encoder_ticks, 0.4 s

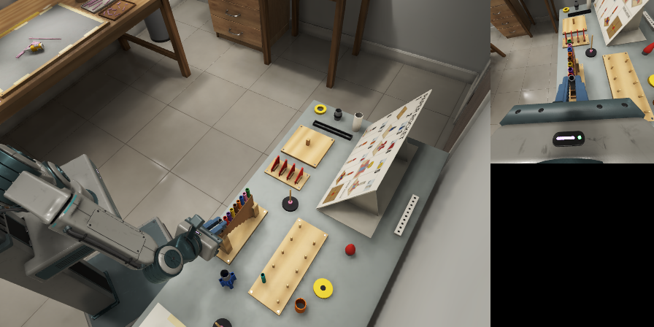R joints 81 34 19 106 55 57 58, 419 -383 957, 74 33 -59, 35 -93 -8, 11. Torso joints 474. Base. Camera 336 -794 1785, 25 52 -81, 82 -56 -11
2974,2430,2264,3257,2677,2693,2707,11,474,0,0,2048

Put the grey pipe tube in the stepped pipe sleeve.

2952,2425,2261,3298,2685,2601,2656,7,474,0,0,2048
